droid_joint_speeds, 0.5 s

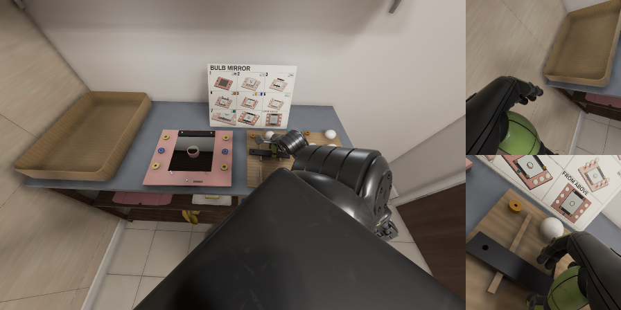R joints -36 25 33 129 13 -76 44, 249 -479 34, 0 1 -100, 63 -77 -1, 45, tips 15 17 125, 24 77 125, 6 77 125, -10 40 66, -21 40 59. L joints 114 62 -73 111 86 -97 48, 440 273 450, 0 0 -100, -100 0 0, 96, tips 15 12 123, 21 -106 124, 4 -106 125, -13 -107 122, -28 -104 102. Torso joints 461. Base. Head -44 55. Camera 72 -50 619, 41 -40 -82, -69 -72 0

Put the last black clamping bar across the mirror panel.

[-0.01, -0.01, -0.01, -0.01, -0.01, 0.04, 0.00, 0.53, 0.000, 0.000, 0.000, 0.000, 0.000, 0.000, 0.000, 0.000, 0.000, 0.000, 0.000, 0.000, 0.000, 0.000, 0.000, 0.00, 0.00, 0.00, 0.00, 0.00, 0.00, 0.00, 0.00, 0.000, 0.000, 0.000, 0.000, 0.000, 0.000, 0.000, 0.000, 0.000, 0.000, 0.000, 0.000, 0.000, 0.000, 0.000, 0.000, 0.000, 0.000, 0.000, 0.00, 0.00]
